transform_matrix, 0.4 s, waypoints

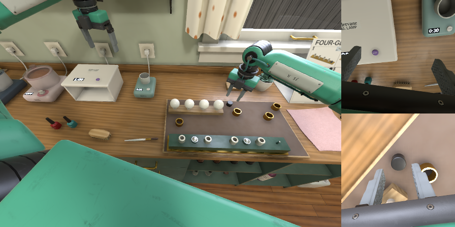R 643 -121 934, 0 0 -100, -36 -93 0, 42. L 556 468 1119, 0 0 -100, 0 -100 0, 110. Base. Camera 127 25 1368, 58 20 -79, 32 -95 0
right matrix: 0.931 -0.365 0.002 0.643 -0.365 -0.931 -0.001 -0.121 0.002 0.000 -1.000 0.934; gripper: 0.042
left matrix: 1.000 0.000 -0.002 0.556 0.000 -1.000 -0.002 0.468 -0.002 0.002 -1.000 1.119; gripper: 0.110
base: 0.000 0.000 0.000

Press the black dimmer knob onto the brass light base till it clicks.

right matrix: 0.931 -0.365 0.007 0.643 -0.365 -0.931 -0.002 -0.120 0.007 -0.001 -1.000 0.918
left matrix: 1.000 0.000 -0.003 0.555 0.000 -1.000 -0.001 0.468 -0.003 0.001 -1.000 1.119
